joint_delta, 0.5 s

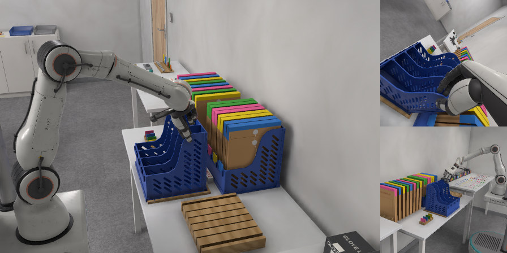R joints -16 13 107 42 47 -128, 613 287 290, 37 5 -93, 2 100 6, 15, tips 21 49 177, 34 84 178, 9 84 178, -14 57 94, -31 55 84. Torso joints 538. Base. Camera 229 -1006 958, 26 87 -42, 96 -29 0

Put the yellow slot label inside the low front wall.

R498466494454528543499t500500500i500500500m500500500r500500500l500500500 B500500500
